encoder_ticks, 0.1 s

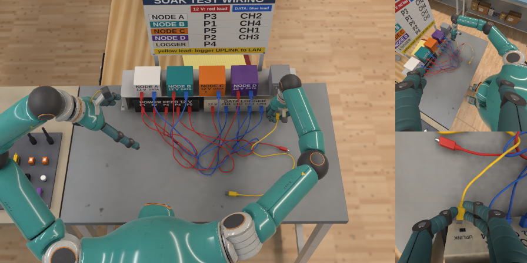R joints 66 71 -47 64 84 -86 -78, 554 -486 911, 8 3 -100, 11 99 4, 7, tips 0 -14 145, 12 11 146, -12 11 146. L joints 130 59 -37 96 -54 96 -71, 296 29 1414, 19 -60 -78, -95 -30 0, 126, tips 0 75 145, 12 -74 147, -12 -74 147. Torso joints 468. Base. Camera -349 -99 2433, 50 -5 -86, -12 -99 -2
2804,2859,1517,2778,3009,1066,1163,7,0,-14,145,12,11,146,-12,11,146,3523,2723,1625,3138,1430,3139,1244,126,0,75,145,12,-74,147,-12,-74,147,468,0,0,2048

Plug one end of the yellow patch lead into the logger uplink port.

2808,2845,1513,2757,3000,1074,1154,0,0,4,136,12,-4,140,-12,-4,140,3522,2723,1625,3139,1430,3139,1244,126,0,75,145,12,-74,147,-12,-74,147,468,0,0,2048
